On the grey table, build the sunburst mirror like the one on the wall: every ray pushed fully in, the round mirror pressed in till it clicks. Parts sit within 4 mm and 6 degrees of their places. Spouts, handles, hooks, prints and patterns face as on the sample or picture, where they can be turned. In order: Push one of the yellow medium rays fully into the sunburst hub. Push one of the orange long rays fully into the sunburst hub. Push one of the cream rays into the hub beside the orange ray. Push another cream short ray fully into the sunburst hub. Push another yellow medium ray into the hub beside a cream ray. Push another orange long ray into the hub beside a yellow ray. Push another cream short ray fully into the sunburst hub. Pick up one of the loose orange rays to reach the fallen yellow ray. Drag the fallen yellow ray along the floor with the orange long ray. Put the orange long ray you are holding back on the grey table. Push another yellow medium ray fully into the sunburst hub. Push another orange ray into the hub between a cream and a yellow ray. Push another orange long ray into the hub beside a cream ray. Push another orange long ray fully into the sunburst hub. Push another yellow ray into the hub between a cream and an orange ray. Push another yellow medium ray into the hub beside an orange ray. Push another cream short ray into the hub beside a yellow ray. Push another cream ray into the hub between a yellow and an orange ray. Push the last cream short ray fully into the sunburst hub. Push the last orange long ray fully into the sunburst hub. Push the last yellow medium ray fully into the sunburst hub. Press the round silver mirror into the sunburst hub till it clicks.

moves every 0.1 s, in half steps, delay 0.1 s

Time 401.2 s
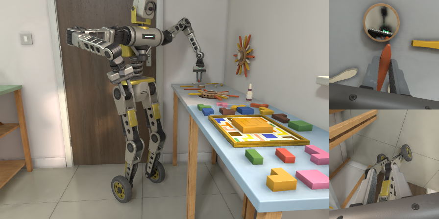C515 R457550526520592534419535454028e390483551 L573565744500600500401500511018e539448755

L479502393500518500500
L478502391498518500500e524514488
L478500391498518500500e520530499
L477500393500520500500
L479500393500520500500
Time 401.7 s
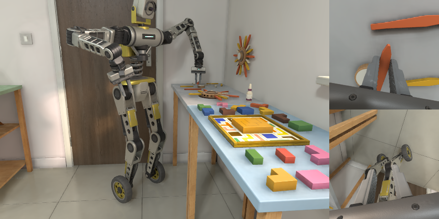C515 R457550526520592534419535454028e390483551 L567565715500600500404500527018e546449750

L479502393500518500500
L477502393500518500500
L477500393500520500500
L479500393498520500500
L479500393500518500500
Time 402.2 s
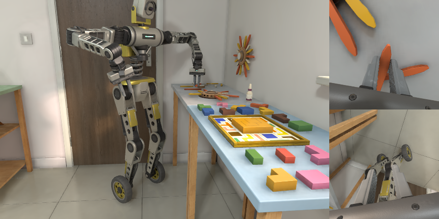C515 R457550526520592534419535454028e390483551 L561565686500600500411500545018e553476751

L479502393500518500500
L477500393500520500500
L476500392500520500500
L476500390500520500500
L476500390500520500500
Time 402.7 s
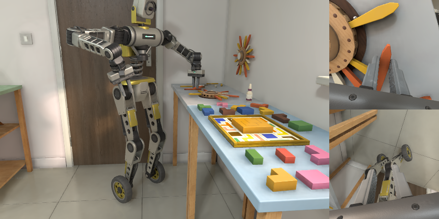C515 R457550526520592534419535454028e390483551 L555565657500600500420500560018e556515732

L477500393500520500500
L477500393500520500500
L477502393498518500500
L479502397498516500500
L479504407498514500490e501494409
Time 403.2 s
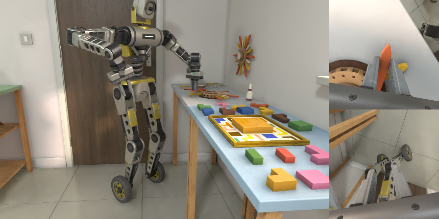C515 R457550526520592534419535454028e390483551 L549565627500600501432500573018e557526700

L484510426498510500500e500490429
L489518445498506500500e494496452
L493526470500504500500
L498528488
L500522498
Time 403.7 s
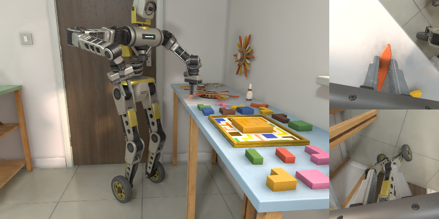C515 R457550526520592534419535454028e390483551 L545570612500600501438500578018e555526683

L500514500
hold
L500502500
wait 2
L502500502
L505500505500502500500
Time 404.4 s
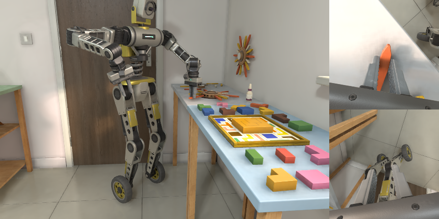C515 R457550526520592534419535454028e390483551 L546573612500600500438500578018e555527683

L511500508
L516500511500498500500
L516500513
L516500513
L522502516502500498500
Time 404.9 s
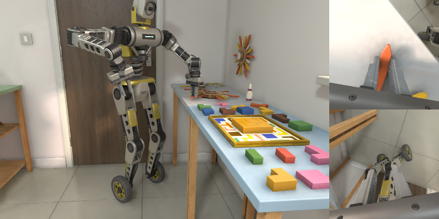C515 R457550526520592534419535454028e390483551 L548572614500600500438500578018e556526685

L521502518
L521502518
L522502516502498498500
L522502516503498496500
L522504516503498496500
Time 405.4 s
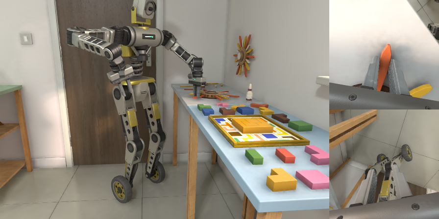C515 R457550526520592534419535454028e390483551 L552573617500600500437500578018e557525689

L524504516
hold
hold
L513502508505498497500
L504500503502500498510
L502500500500500498507
